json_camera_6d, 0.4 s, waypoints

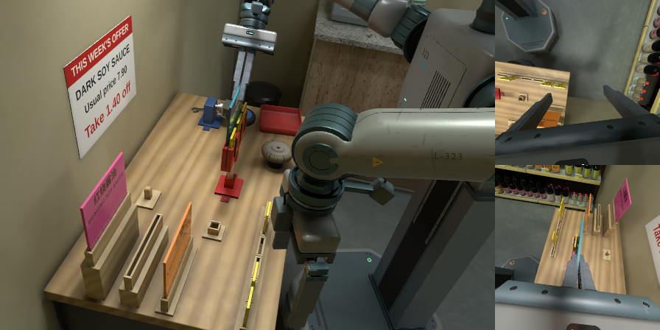R -23 -171 1026, -20 98 5, -98 -21 8, 4. L 63 173 631, -11 77 63, 11 63 -76, 128. Camera 804, 11 -77 -62
{"right": {"position": [-0.023, -0.171, 1.026], "rotation": [-0.085, 0.029, -0.996, -0.976, -0.206, 0.078], "gripper": 0.004}, "left": {"position": [0.063, 0.173, 0.631], "rotation": [0.988, 0.018, 0.155, 0.109, 0.635, -0.765], "gripper": 0.128}}

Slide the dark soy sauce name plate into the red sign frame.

{"right": {"position": [-0.024, -0.161, 1.034], "rotation": [-0.086, 0.029, -0.996, -0.976, -0.206, 0.078], "gripper": 0.000}, "left": {"position": [0.063, 0.173, 0.631], "rotation": [0.988, 0.018, 0.156, 0.109, 0.634, -0.765], "gripper": 0.128}}
